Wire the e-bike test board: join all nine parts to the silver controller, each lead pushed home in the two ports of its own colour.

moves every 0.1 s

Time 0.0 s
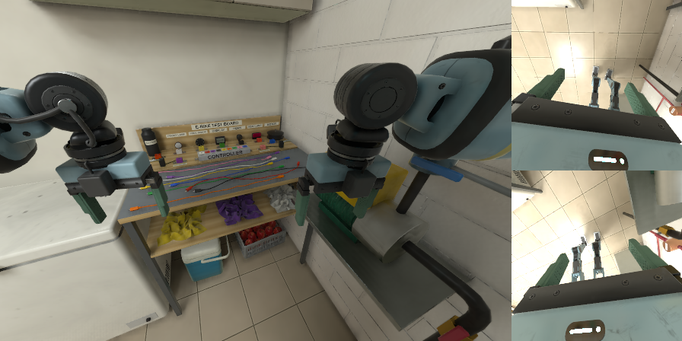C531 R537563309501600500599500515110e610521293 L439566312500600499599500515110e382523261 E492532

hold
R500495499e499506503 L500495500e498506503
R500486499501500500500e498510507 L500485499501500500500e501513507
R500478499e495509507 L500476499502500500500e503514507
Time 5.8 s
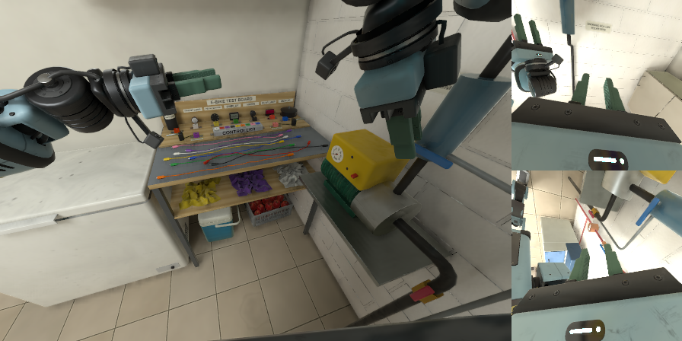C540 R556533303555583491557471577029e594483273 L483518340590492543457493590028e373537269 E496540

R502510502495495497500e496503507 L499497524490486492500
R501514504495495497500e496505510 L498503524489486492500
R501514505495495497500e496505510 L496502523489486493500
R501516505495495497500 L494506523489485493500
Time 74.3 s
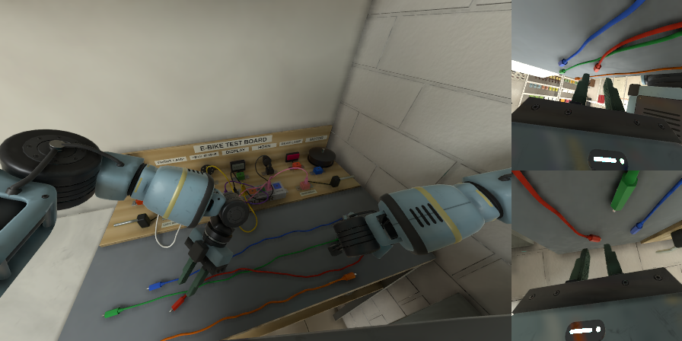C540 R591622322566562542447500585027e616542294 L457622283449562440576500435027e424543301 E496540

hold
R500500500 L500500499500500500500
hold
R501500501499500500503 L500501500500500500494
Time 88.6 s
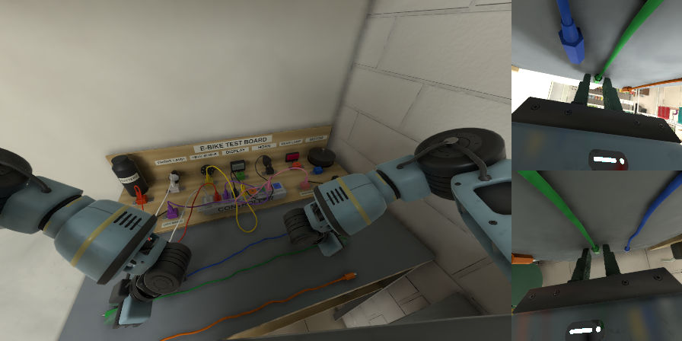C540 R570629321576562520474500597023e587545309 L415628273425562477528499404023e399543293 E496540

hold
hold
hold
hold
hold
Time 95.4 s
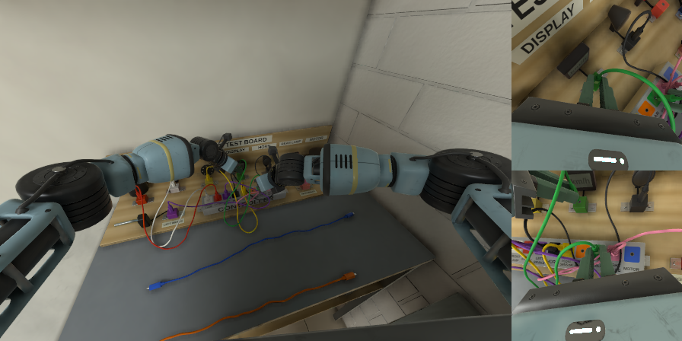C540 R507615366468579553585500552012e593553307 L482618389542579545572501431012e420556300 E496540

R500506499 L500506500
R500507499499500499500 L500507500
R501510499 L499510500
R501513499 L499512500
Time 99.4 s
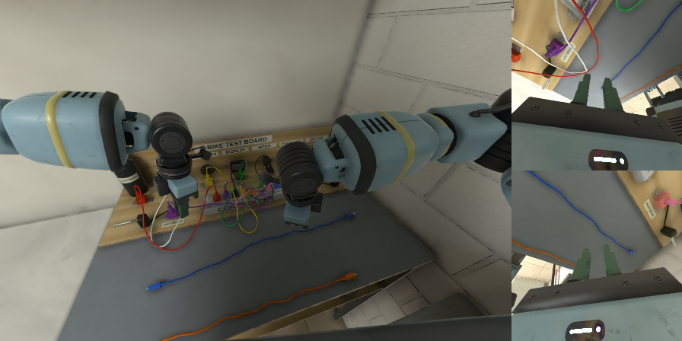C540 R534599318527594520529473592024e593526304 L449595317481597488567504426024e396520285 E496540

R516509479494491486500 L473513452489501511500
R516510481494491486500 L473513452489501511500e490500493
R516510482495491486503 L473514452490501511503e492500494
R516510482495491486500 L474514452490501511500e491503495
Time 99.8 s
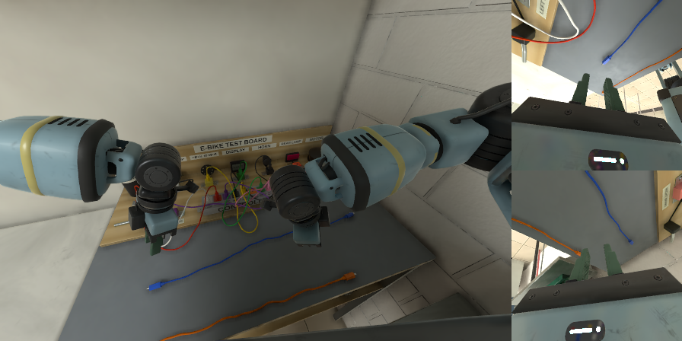C540 R541604310544588517510476597027e588527306 L437601296465590474565504424027e391520282 E496540

R516511482494492486500 L474515453489501511500e491507497
R516510483494492486500 L474514454490501511500e493508498
R516511483495491487500 L474516454490501511500e495510500
R516513482495491487500 L474517455490500511500e497513502
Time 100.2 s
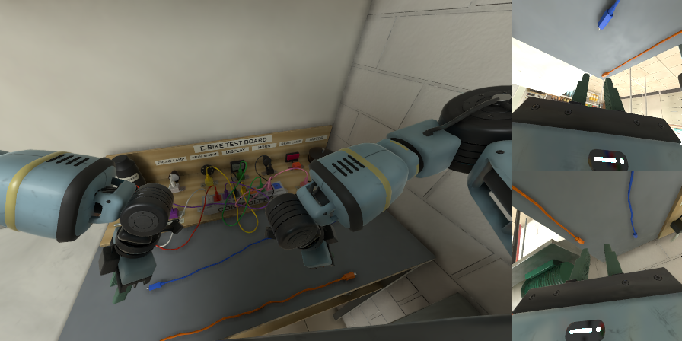C540 R548608302559579517493484598027e583529308 L426607275451578462563502423027e388524281 E496540

R516513482494491486500 L475516456490500511500e497515503
R515514483494492487500 L478517459490501510500e499518505
R514515485496493488500 L481518465491501509500e498526505
R513519488496494490500 L486520473493500508500e497533505
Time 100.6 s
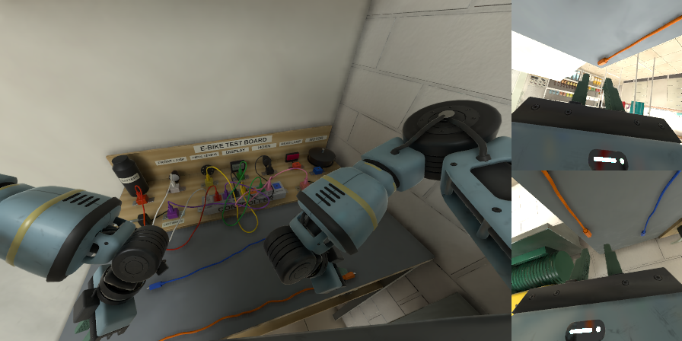C540 R555615295571568520479494598027e575535311 L417615259440564453562501422027e387533283 E496540

R511521490496495492500 L491521481494500507500
R509518493497496493500 L495519488495500505500
R507515495498496495500 L497515492496500504500
R504509497 L499509496
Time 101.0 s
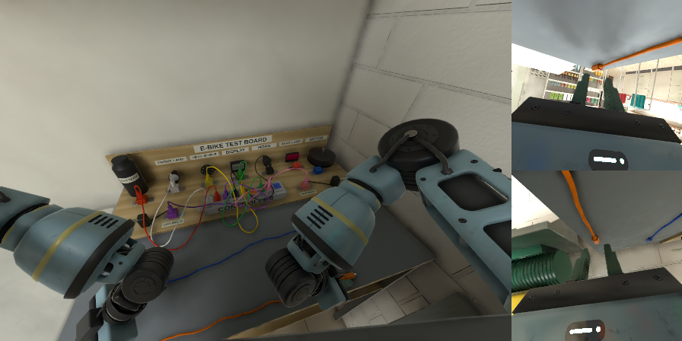C540 R558622292576562522472500596027e570543312 L414622253435556448562500422027e389543286 E496540

hold
L500500500
hold
R500500500500500500496 L499500499
R505501502 L495501496
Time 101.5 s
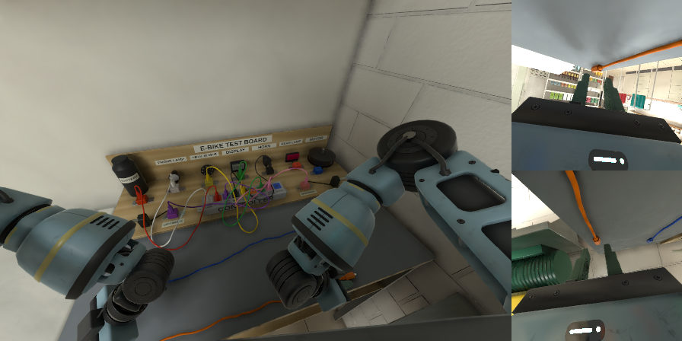C540 R558622292575562522472500596027e570543312 L414622253435556449562500422027e389544286 E496540

R511503504 L490502493500501500500
R513504505500501499500 L488504492e485507489
R513505504 L488506492e482513486
R509508503 L491508494e488512490
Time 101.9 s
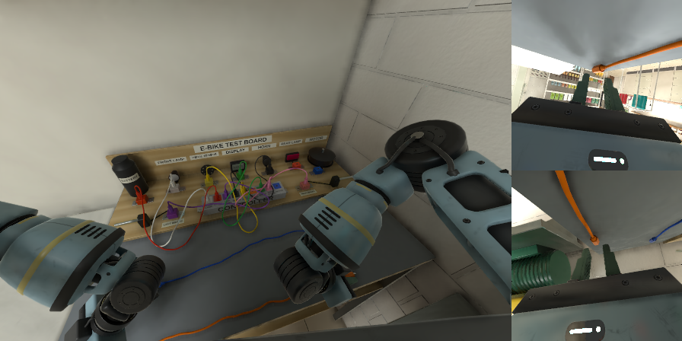C540 R563624294576561521473500596023e574543312 L409624250435556449562500421027e383547282 E496540

R505510501 L495510497
R502509501 L499509500
R501508500 L500508500
hold
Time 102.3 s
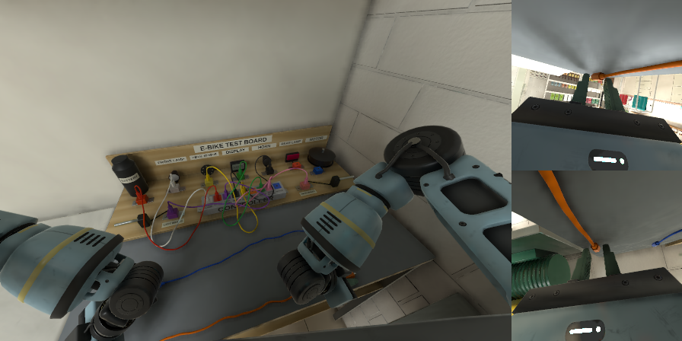C540 R565628294576561521473500596023e575546312 L408628249435556449561500421027e383550281 E496540

hold
R499500500500500501477 L500500500500500500473
hold
hold
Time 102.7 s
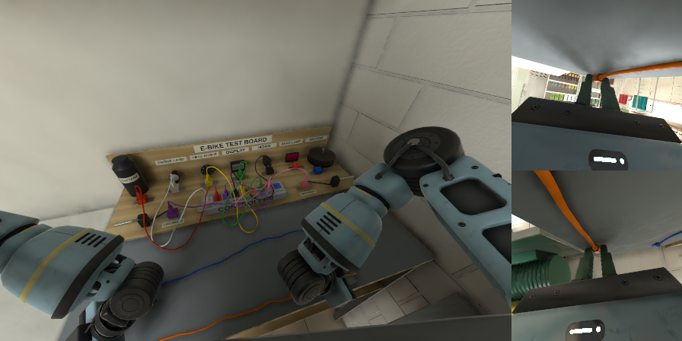C540 R565628294576562521473500596013e575546312 L408628249435556449561500421014e383550281 E496540

hold
hold
hold
R500493500501501502500 L501490500503498498500
R499485500502503505500 L501478501507496496500
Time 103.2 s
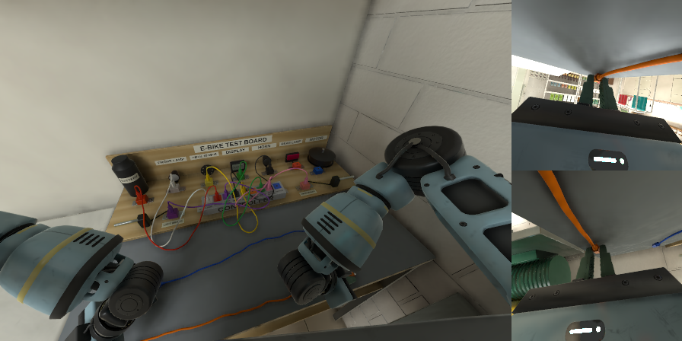C540 R565627294575563521474499596012e576545312 L408627249436557449562501422012e382549280 E496540

R499477500503504507500 L503469503511494495500
R498474500503505508500 L506465507512493495500
R498473504503506509500e522472491 L512465518513492495500
R498475510503506509500 L517469527514491494500
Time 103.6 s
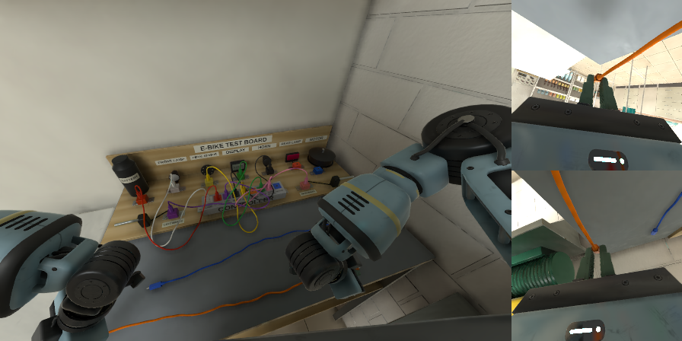C540 R564618295569570519480493598012e585534309 L411614252445570454569508428012e374536270 E496540

R497478517503506509500 L522472535514491494500e501474494
R496480521504506510500 L524475540514491494500e507476500
R496482524504506510500 L526478543514491494500e510481504
R496484526503506509500 L527480544514491494500e511484506
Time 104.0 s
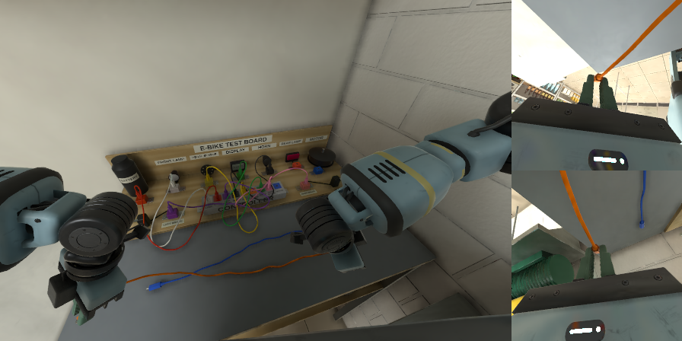C540 R562607303559579517492485599012e596525303 L422601270459584466581516443012e375526269 E496540

R496485528503505509500 L528483545513492494500e512485509
R496485530504505510500 L528485545513492494500e515487511
R496486532504506510500 L529487545513492494500e516489512
R495485535504506510500 L531488545514492494500
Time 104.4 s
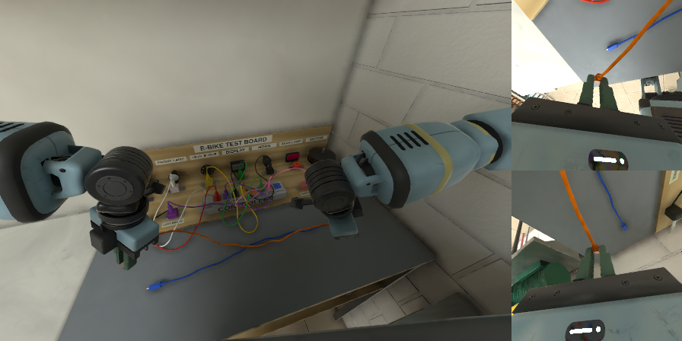C540 R560601316548586516504480598012e603522298 L434594290470593479588519458012e382520274 E496540

R495487536504506510500 L532492545514492494500
R495487537504506510500 L533493545513492493500
R495487536504506510500 L534495545513492494500
R495489535504506511500e503500498 L534497544513492494500e526496517
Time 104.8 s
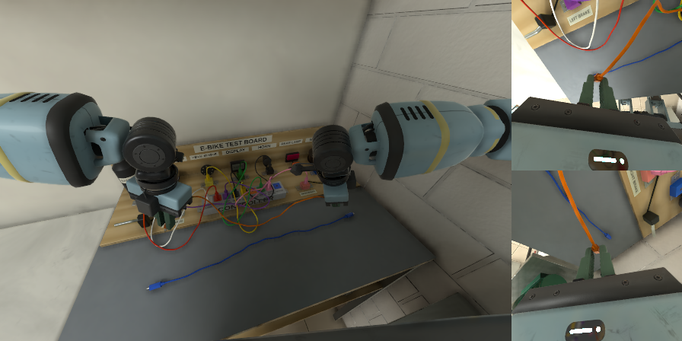C540 R558595332536592517517476596012e607523297 L448591310480598495594518473012e391519281 E496540

R496491535504506511500e502501499 L535499544513493494500
R496491534504506510500e501502500 L535500543513493494500
R496492533504505510500e500503501 L536502543513492494500
R496494532504505510500 L536505543513492494500
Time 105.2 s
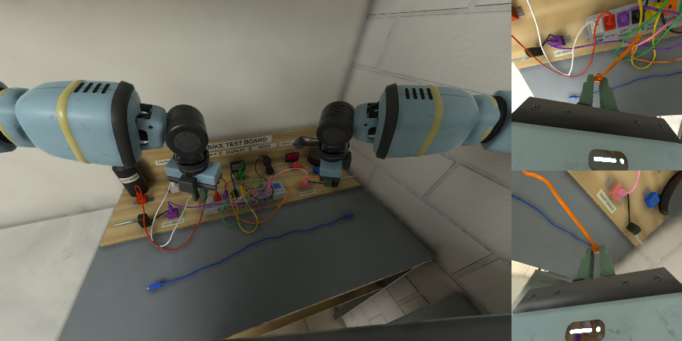C540 R556592346524595518528475593012e607523297 L462591327487599510598515485012e403518289 E496540

R497495532504506510500 L536506542513493495500
R497494533504507510500 L536506541513493495500
R496495537505507512500 L536508541513492494500
R496496540505508513500 L536510541513492494500e534512513
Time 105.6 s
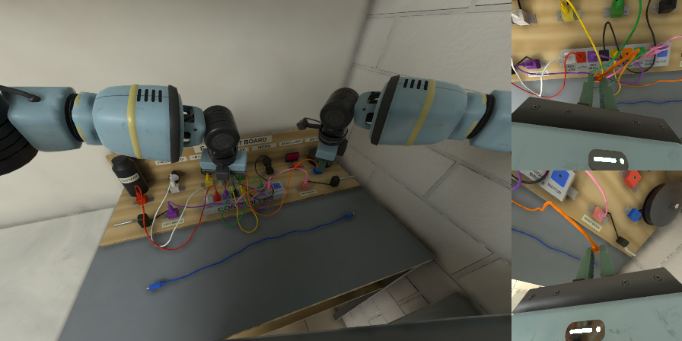C540 R555589360511597522541475588012e606527299 L477593346492596527600509499012e417522296 E496540

R496498543505508514500e492509507 L533512538512493494500e533511511
R496499545506509515500e491509507 L529513533512494495500
R497500544506509515500 L523515527511494496500
R497503543506509515500 L518517521509495496500
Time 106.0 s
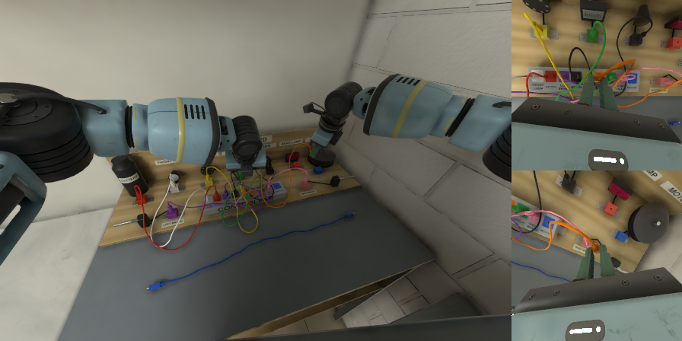C540 R553588381492595530558481579012e601532302 L492598363496589545599499512012e431527300 E496540

R496507543506509516500 L511520513507496497500
R496509542506509516500 L505522506506496497500
R496515539506509515500 L503524500506497498500
R496522535506509514500 L501524497505497498500
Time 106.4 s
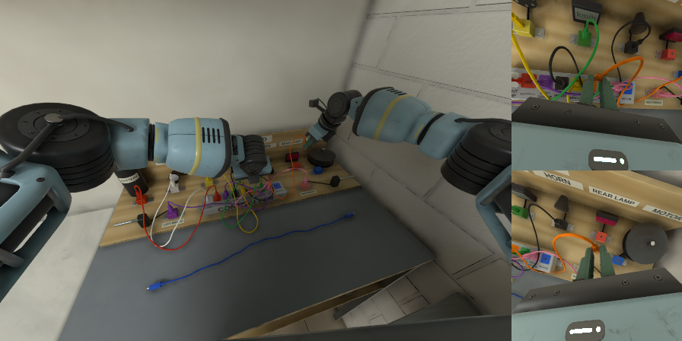C540 R552593400475588539572490569012e594542307 L496608366496584554598493517012e435534301 E496540

R497531527505508512500 L501521496503498498500
R497537517504506510500e490525503 L501515495502499499500e502505501
R497536509503504507500e495521501 L502509494e503500500
R498530504502503505500 L502504494
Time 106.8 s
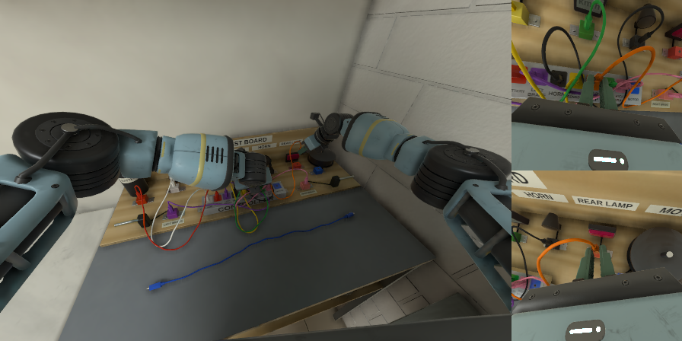C540 R550607408466581547579498561012e589553309 L496614364497582557598491519012e435536302 E496540

R498525502501502503500 L501503494
R499518502501501502500 L500501496
R499510500501501501500
hold
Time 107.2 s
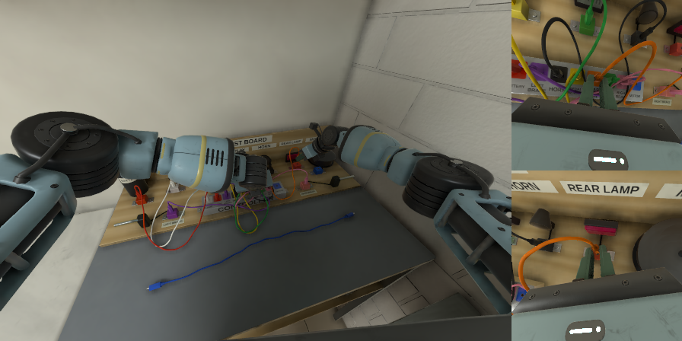C540 R550615409464579549581500559012e588558308 L496615362496582557598491519012e435536302 E496540

R501500500
hold
hold
hold
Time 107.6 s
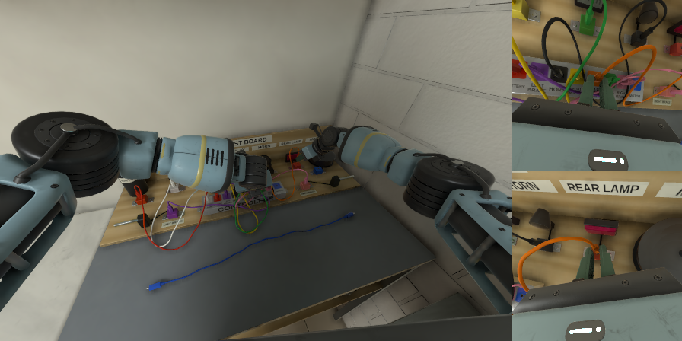C540 R550616409464579550581500559012e588558308 L496615362496582557598491519012e435536302 E496540

hold
hold
hold
hold
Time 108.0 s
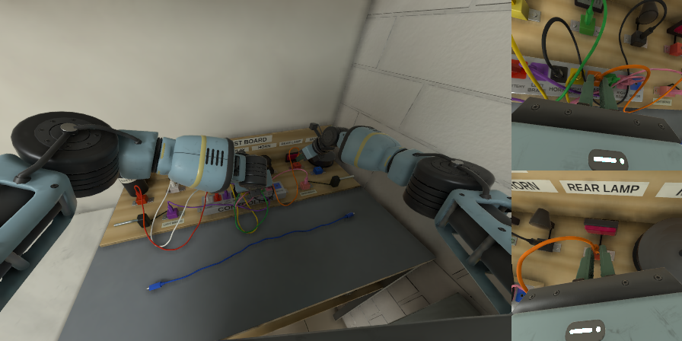C540 R550616409464579550581500559012e588558308 L496615362496582557598491519012e435536302 E496540

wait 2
R500501498 L500500500500499501500
R499502497 L499500501500499502500
R500502497
R500502499 L500501500
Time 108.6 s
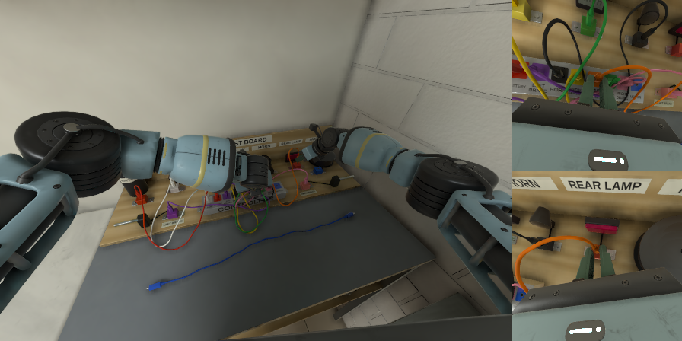C540 R550616408464579550581499559012e590558308 L496615362494582557598493520012e436536302 E496540

R500504500 L500503500
R499505500 L500505500
R500506500 L500506500
R500506500 L501507499499500500500
